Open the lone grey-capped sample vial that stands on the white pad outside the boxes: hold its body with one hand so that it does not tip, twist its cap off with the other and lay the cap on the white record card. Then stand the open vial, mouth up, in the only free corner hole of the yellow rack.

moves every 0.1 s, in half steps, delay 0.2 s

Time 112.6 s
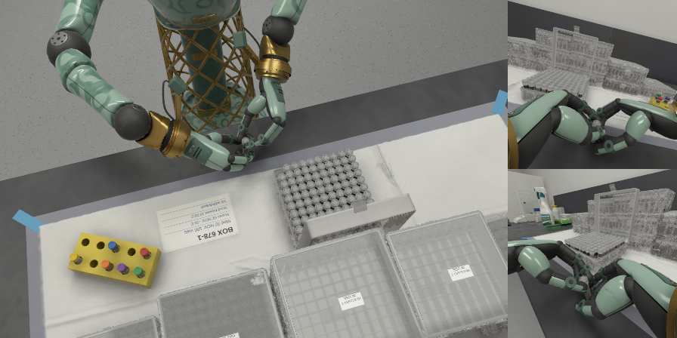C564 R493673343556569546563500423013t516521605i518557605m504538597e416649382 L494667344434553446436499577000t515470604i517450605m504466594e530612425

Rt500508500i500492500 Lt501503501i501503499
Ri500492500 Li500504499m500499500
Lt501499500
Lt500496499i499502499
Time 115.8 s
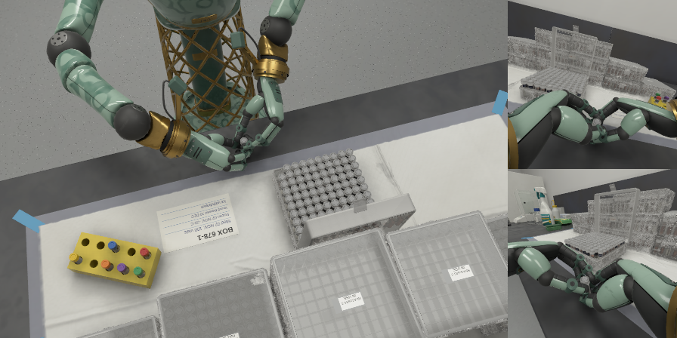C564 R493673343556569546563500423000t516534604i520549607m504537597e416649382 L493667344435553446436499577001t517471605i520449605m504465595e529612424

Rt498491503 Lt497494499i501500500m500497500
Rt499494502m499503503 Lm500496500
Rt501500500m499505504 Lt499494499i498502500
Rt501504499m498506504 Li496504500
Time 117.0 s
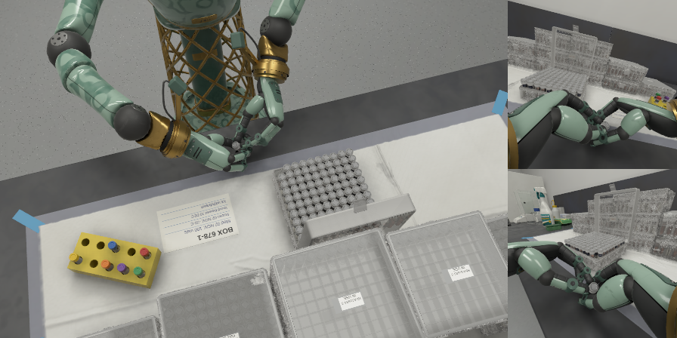C564 R493673343556569546563500423000t516531605i519546606m504538596e416649382 L493667344434553446436499577000t516469605i518453605m504465594e529612424

Rt500503498m500501504
Rt500505497m499506506
Rt500505497m498511506
Rt500506498m498511504
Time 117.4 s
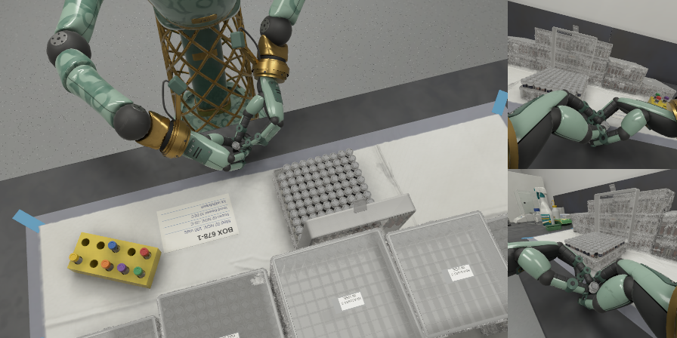C564 R492673343556569546563500423000t516530605i519545606m504533596e416649382 L493667344434553446436499577000t516468605i518453605m504465594e529612424

Rt499504500m499509501 L503498507t501501500
L507498509
L512498512
Rt500495502m502491497 L517498515
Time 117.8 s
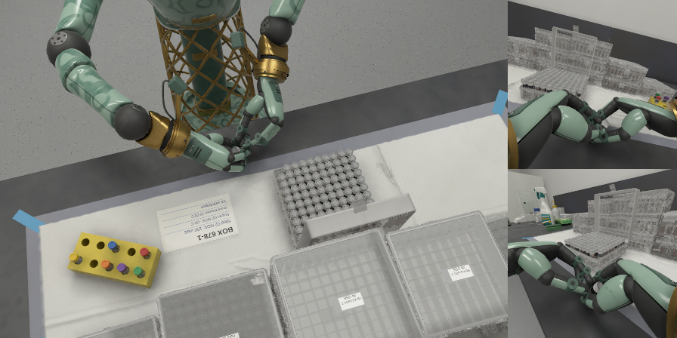C564 R492673343556569546563500423000t516535603i519546606m503542600e416649382 L493667344434553446436499577000t515468605i518453605m504465594e529612425

R501500505497500505500t501491503 L519498519
R501498505494500510500t501493502m500490497 L521498520
R500496507491500515500t501496500m499491496 L521498520
R502496508489500519500t500501499m500495498 L518496517
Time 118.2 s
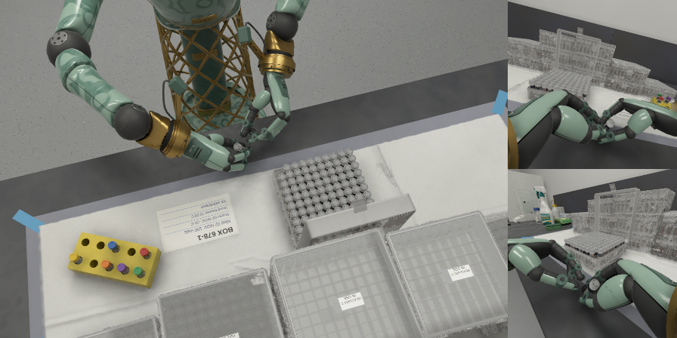C564 R493673343555570545563500423000t516531605i520547606m505537597e417649382 L497666347434553446436499577000t516469605i518453605m504465594e533612427

R502498508489500519500t500505498m500501500 L515496514
R503498507489500519500t499509497m500506503 L512498512
R503498507488500521500t499511497m500510504 L508500510
R501498505488500521500t498511497m500510504 L507500509
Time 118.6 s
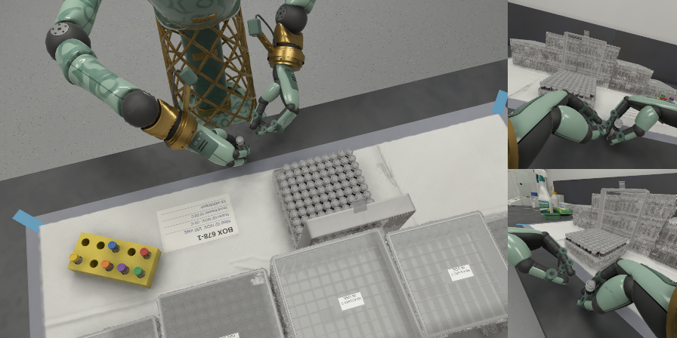C564 R493673343544581539563503422000t516529605i519544605m503531595e419643382 L501666350434553446436499577000t516469605i518453605m504465594e537611431

R500498507489500519500t498510498m498510504
R500500507489500519500t499507499m498509504
R500500507490500517500t501502500m499506503
R501500505492500514500t503497501m501499501
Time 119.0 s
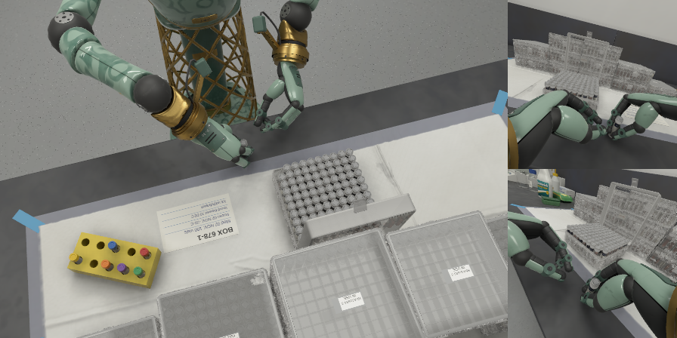C564 R493673343533589532563505422000t514535604i520548606m504540598e421639383 L502666351434553446436499577000t516469605i518453605m504465594e538611431

hold
R500500504499500502500t501494501m501491496
Rm501489494
Rt500498500m501489493
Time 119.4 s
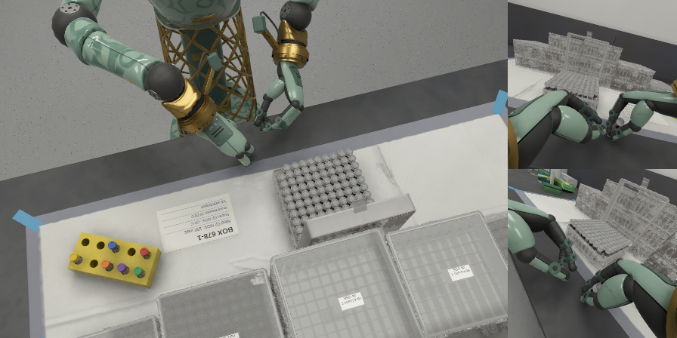C564 R493673343523594526562507422000t516535605i520547606m503543600e424636383 L502666351434553446436499577000t516469605i518453605m504465594e538611431

Rm501491494
Rm499497499
Rt500502499m500505504
Rt499503499i500502500m500505507
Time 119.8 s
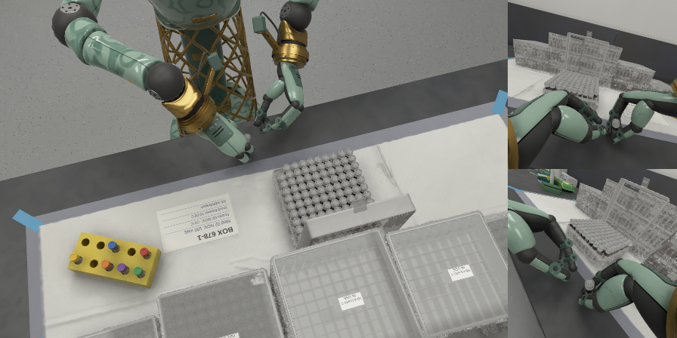C564 R493673343523594527562507422000t516530605i519544605m504529592e424636383 L502666351434553446436499577000t516469605i518453605m504465594e538611431

Rt499504499i500503500m500507507
Rm500506506
Rt499503499i500499499m499506506
Ri499495499m499503504
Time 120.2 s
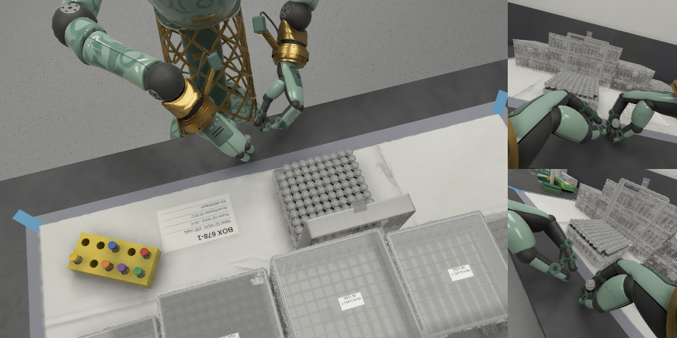C564 R493673343523594527562507422000t516532605i519547606m504533597e424636383 L502666351434553446436499577000t516469605i518453605m504465594e538611431

Rt499500500i499491498m500499500
hold
hold
hold
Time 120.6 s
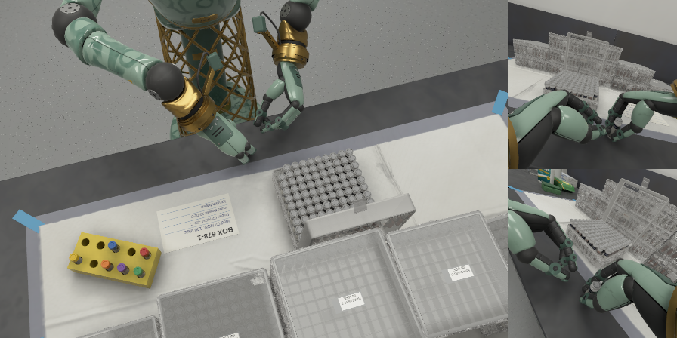C564 R493673344523594527562507422000t515533604i519547606m504537602e424636383 L502666351434553446436499577000t516469605i518453605m504465594e538611431

Rt502500500i499500499m500497495
hold
Rt502501500i498500499m500497495
Rt501502500i498498499m500498497
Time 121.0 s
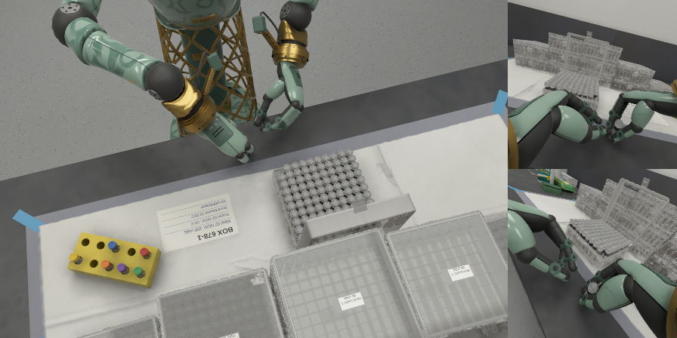C564 R493673343523594527562507422000t515531605i519545606m504534599e424636383 L502666351434553446436499577000t516469605i518453605m504465594e538611431

Rt500503499i499497499m500499500
Rt499503499i501496500m500502504
hold
R496500502t498500500i501499500m500503503
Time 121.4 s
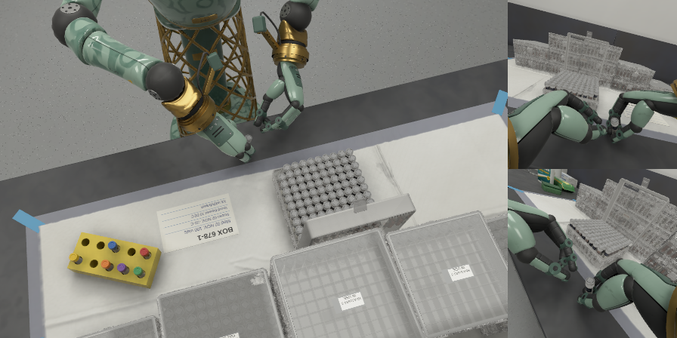C564 R493673343523594527562507422000t517531605i517546605m504531594e424636383 L502666351434553446436499577000t516469605i518453605m504465594e538611431

Rt497501500m501504503
Rt496501499i500500499m500505503
Rt496502499m499504503
Rt498502499i500498498
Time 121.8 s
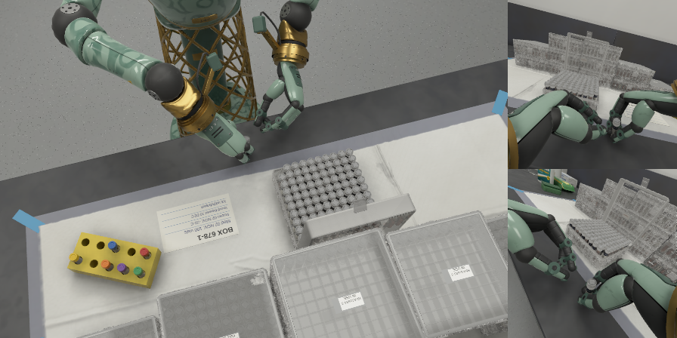C564 R493673343523594527562507422000t516531605i519546606m504533598e424636383 L502666351434553446436499577000t516469605i518453605m504465594e538611431

R498500503502500497500t500502500i499495498m500501501
R496500502507500492500t501501500i498494498m500499499
R495502501513500487500t504501500i498493498m500497498
R495502501516500484500t505501500i498493499m500495497
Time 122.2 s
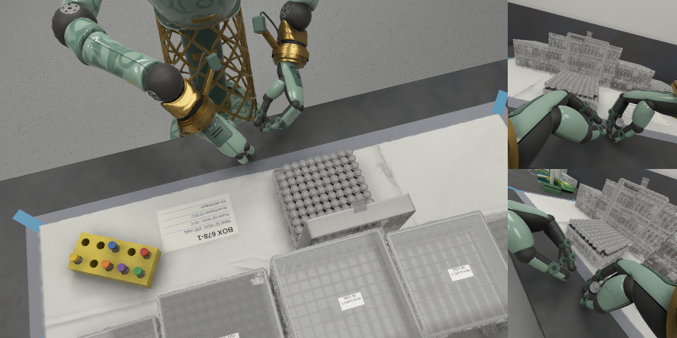C564 R493673343524593527562507422000t514532604i520546605m504535599e424636383 L502666351434553446436499577000t516469605i518453605m504465594e538611431

R495504501516500484500t505501500i498493499m500496497
R496504502513500487500i499494499
R498502503508500491500t499504499i500496499m500502501
Rt495505498i502502500m500506504
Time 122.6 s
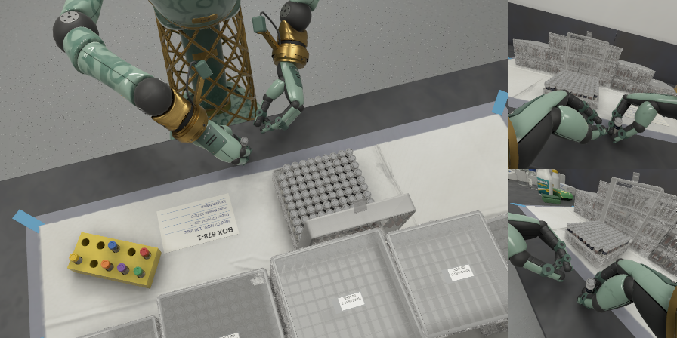C564 R493673343534586537563509423000t519530605i518543605m504530596e423640382 L502666351434553446436499577000t516469605i518453605m504465594e538611431

hold
R499500506500500500500t496501499i502507501m500504503
Rt496500500i501507501m500503503
Rt496499500i500505500
